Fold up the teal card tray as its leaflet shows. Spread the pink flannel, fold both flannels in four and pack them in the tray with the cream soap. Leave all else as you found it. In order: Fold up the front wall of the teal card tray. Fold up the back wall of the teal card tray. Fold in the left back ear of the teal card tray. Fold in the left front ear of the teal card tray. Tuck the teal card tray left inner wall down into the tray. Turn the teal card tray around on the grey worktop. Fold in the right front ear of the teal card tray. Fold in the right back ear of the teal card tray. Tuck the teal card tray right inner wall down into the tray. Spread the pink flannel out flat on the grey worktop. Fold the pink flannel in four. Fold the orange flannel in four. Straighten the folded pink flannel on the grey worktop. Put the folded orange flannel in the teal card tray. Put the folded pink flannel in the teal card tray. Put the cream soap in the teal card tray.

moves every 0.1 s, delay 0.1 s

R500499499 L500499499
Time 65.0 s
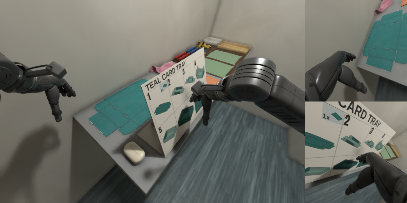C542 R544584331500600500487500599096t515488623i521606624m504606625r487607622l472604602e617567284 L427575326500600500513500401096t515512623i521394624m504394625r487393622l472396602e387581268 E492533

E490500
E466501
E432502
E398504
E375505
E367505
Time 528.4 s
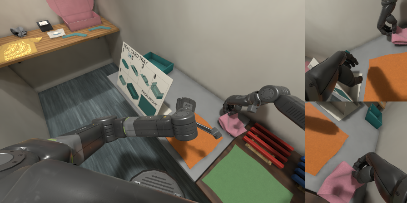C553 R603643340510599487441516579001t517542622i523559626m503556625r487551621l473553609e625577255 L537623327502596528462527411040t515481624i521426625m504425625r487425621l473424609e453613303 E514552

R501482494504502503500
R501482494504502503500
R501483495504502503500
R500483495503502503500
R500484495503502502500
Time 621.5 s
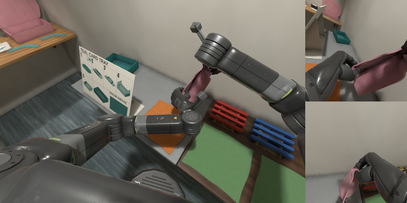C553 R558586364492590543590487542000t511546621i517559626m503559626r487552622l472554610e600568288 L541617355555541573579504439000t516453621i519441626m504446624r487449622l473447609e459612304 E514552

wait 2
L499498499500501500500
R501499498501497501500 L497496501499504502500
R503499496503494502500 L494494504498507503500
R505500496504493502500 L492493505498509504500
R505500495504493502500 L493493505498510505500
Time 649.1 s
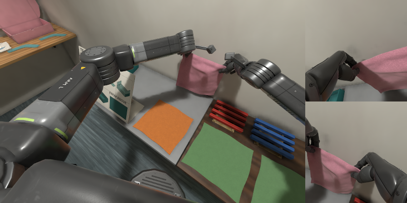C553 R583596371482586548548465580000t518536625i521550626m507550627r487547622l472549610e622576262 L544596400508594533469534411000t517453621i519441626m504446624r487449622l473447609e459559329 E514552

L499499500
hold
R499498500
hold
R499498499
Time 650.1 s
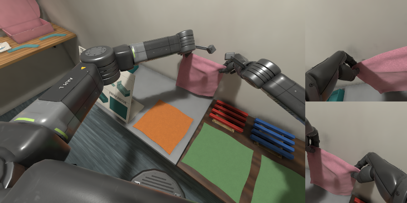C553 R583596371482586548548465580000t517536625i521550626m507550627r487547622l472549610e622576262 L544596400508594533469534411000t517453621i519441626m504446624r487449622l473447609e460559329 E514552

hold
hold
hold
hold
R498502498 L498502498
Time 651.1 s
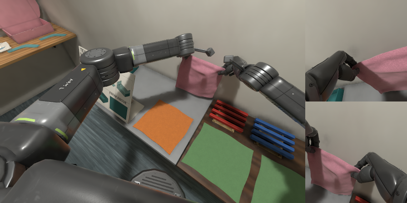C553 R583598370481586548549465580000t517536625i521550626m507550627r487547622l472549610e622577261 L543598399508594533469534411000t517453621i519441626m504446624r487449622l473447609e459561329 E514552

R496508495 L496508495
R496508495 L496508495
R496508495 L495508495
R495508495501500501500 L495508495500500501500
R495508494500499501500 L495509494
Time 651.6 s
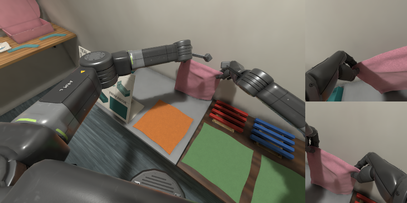C553 R581603369481586548549465580000t517536625i521550626m507550627r487547622l472549610e622580259 L542603398507594534468535412000t517453621i519441626m504446624r487449622l473447609e457564329 E514552

R495509494 L495509494
R496508494499499500500 L495509494499500500500
R495509494499499501500 L495509494
R494509494499499501500 L495509494499500501500
R494509493499499501500e501501497 L494509493499499501500
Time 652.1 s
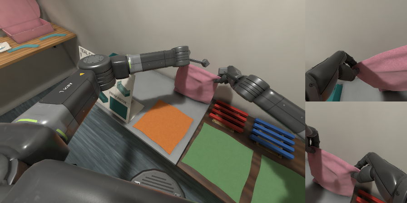C553 R580607367480586548548466581000t517536625i521550626m507550627r487547622l472549610e622582258 L540607396506594534468534411000t517453621i519441626m504446624r487449622l473447609e455566329 E514552

R494509493499498500500 L494509493
R495508493499498500500 L494509493499500500500e494502500
R494510492 L493510493
R493509492499499501500 L493509492499500500500
R493510492498499501500 L493509491499500501500
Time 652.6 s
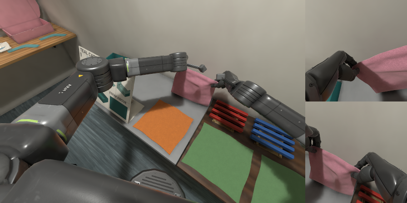C553 R577613363478586546547468583000t517536625i521550626m507550627r487547622l472549610e622583256 L538613392505595532468532411000t517453621i519441626m504446624r487449622l473447609e452568329 E514552

R493509492 L493509491499500501500
R493510491499499500500 L493510491
R492510490499498500500 L492511491499500500500
R492510490 L492510491499500500500
R492510491499499500500 L492510490
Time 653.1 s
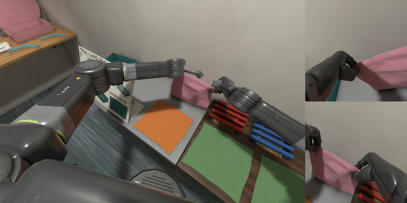C553 R574618359476587543545471584000t517536625i521550626m507550627r487547622l472549610e622585254 L535618388504595531468530410000t517453621i519441626m504446624r487449622l473447609e449571328 E514552

R492510490499499501500 L492510490499500501500
R492510490499498501500 L492511489
R492511489 L491510490499500501500
R491511489499499500500 L491511489499500500500
R491511489498499501500e500502497 L491511489499500500500e492503499
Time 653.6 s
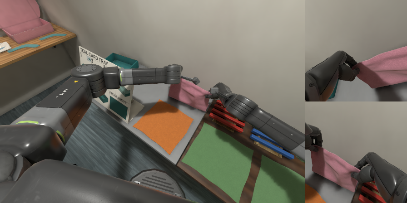C553 R571624355474587541544473586000t517536625i521550626m507550627r487547622l472549610e622588251 L532624384503596529468529410000t517453621i519441626m504446624r487449622l473447609e445574328 E514552

R490511489e500501497 L491511488499500500500
R491511489499499501500e500502496 L491510489499500501500
R491511488499498500500e499505495 L490511488
R491511488499498500500 L490512488499500501500
R490511487 L490512487
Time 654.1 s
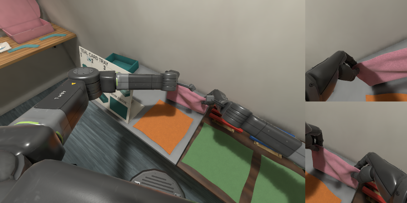C553 R567630349472588539542475587000t517536625i521550626m507550627r487547622l472549610e622590249 L528630378502596528468527409000t517453621i519441626m504446624r487449622l473447609e441576327 E514552

R490512487499499501500 L490512487499500500500
R489512487498499501500 L490512487498500500500
R489512486 L489513487
R490511487499499500500 L490511487
R493507491 L493507491
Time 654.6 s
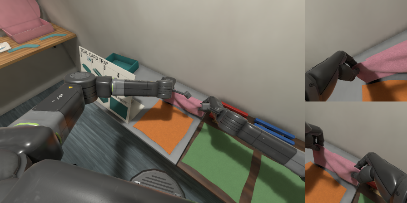C553 R562636343471588536541477588000t517536625i521550626m507550627r487547622l472549610e621593247 L523636372502597526467525409000t517453621i519441626m504446624r487449622l473447609e437580325 E514552

R496502496500499500500 L497502496
hold
R500499500
hold
hold
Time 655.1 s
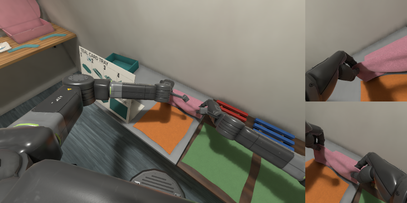C553 R561638341470588536540478589000t517536625i521550626m507550627r487547622l472549610e621595246 L521638370502597525467525409000t517453621i519441626m504446624r487449622l473447609e435581325 E514552

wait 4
L499499499
hold
hold
hold
Le501504499
Le499517493
L500499499e499529487
Le500535482
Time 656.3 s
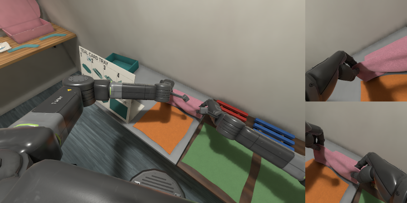C553 R561638341470588536540478589000t517536625i521550626m507550627r487547622l472549610e621594245 L522638370502597525468525409000t517453621i519441626m504446624r487449622l473447609e435583324 E514552

Le502535481
Le504534479
Le507534478
Le509532477
Le512532475
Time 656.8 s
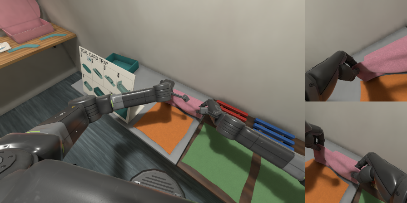C553 R561638341470588536540478589000t517536625i521550626m507550627r487547622l472549610e621594245 L522638370502597525467524409000t517453621i519441626m504446624r487449622l473447609e436600314 E514552

Le514530474
Le517529473
L499499499e518525475
Le512515483
hold
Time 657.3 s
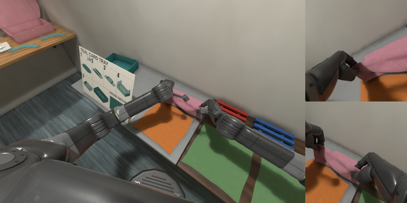C553 R561638341470588536540478589000t517536625i521550626m507550627r487547622l472549610e621594246 L522638370502597525467524409000t517453621i519441626m504446624r487449622l473447609e443614302 E514552

L498499500
hold
hold
hold
hold
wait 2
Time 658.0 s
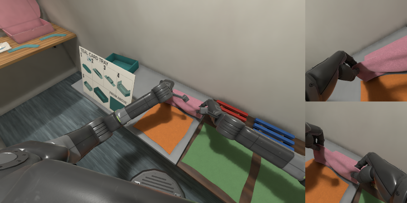C553 R561638341470588536540478589000t517536625i521550626m507550627r487547622l472549610e621594246 L521638370502597525467525409000t517453621i519441626m504446624r487449622l473447609e444616300 E514552

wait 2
R502499504499498499500 L502498504499500501500
R506499509497496498500 L505498508498500501500
R509499512497495497500 L508498511498500501500
R509498512497495497500 L507500511497500501500
R508499511497495498500 L507499510
R507498511497495498500 L506498509498501500500
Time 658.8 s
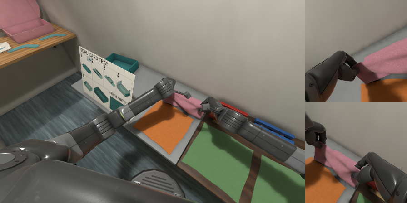C553 R564639345471591531534480592000t518536625i521550626m507550627r487547622l472549610e621591248 L524638374500597523467521408000t517453621i519441626m504446624r487449622l473447609e448613303 E514552

R507498510497495497500 L506498509498501500500
R506498510497496497500 L506498509497501501500
R506499510497496497500e501488512 L506500509
R506500510498496497500 L505501509498500500500
R507501510498495497500 L505503509
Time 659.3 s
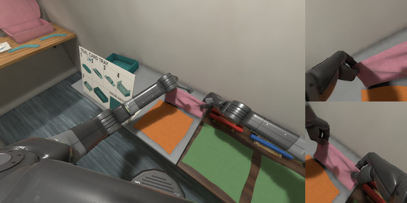C553 R568639350473593524526484595000t518536625i521550626m507549627r487547622l472549610e622587253 L527638379499598518466517408000t517453621i519441626m504446624r487449622l473447609e453610306 E514552

R506504509498495497500 L505503509499500500500
R506506508498495496500 L505506508499501500500
R506506509498496496500 L505506508498501500500
R505507508498496496500 L505507508
R505507508498496497500 L505507508499500500500
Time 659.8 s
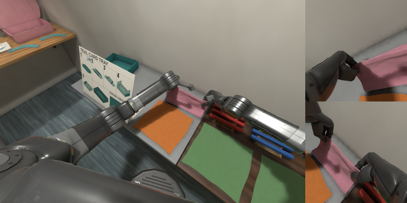C553 R571641355476595518518486597000t518536625i521550626m507549627r487547622l472549610e621584257 L530641383499599516465514407000t517453621i519441626m504446624r487449622l473447609e457607308 E514552

R504508507498495497500 L504508507499500500500
R505508507498495497500 L504507506499501499500
R504507507499496496500 L503508506499501500500
R503507506499497497500 L503508505499500500500
R502507505499498497500 L503508505499500500500
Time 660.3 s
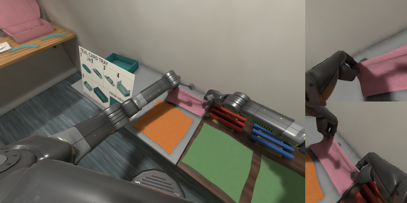C553 R574646359480597513510488599000t518536625i521550626m507549627r487547622l472549610e619582261 L533645387499599513464512407000t517453621i519441626m504446624r487449622l473447609e462605309 E514552

R503507504499498497500 L503508504499500500500
R502508504499497497500 L502509504499501500500
R502508505499497497500 L502509504499501500500
R502509504499497497500 L502510504499501500500e507493504
R501509503499498498500 L502509503499500501500e506491504
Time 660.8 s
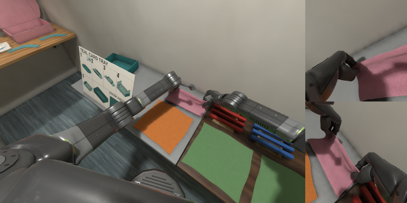C553 R576650361484598511505490599000t518536625i521550625m507549627r487547622l472549610e617582265 L535650389499599511464510407000t517453621i519441626m504446624r487449622l473447609e466603310 E514552

R500506501499498499500
L499501500500500500500
hold
hold
hold
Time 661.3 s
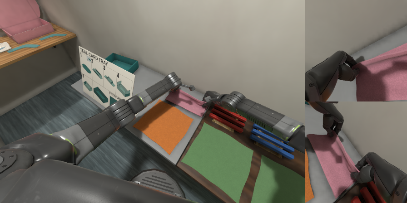C553 R577653362486599509502491600000t518536625i521550625m507549627r487547622l472549610e616583266 L535653390498599511463509407000t517453621i519441626m504446624r487449622l473447609e467601311 E514552

R500499500t501535483i498481491m498489493r500501500 Lt502480490i501520492m500506497l500499500
R499499501t499524491i499490496m497494496r500503500l500503500 L500499500t500492497i502512496m500502499r500496500l500496500
R499498502t498505497i500505499m498507498r500508500l499509500 L500498501t498507502i502503498m500496500r500492500l500494500e502494504
Rt497504499i500503500m500506500r500506500l499506500 L500498502t497512503i501501499m500495501r500492500l500493500e502494504
R499498501t497497499i500511500m500512500r500508500l500507500 L499498502t496518504i500498499m500492501r500491500l500493500
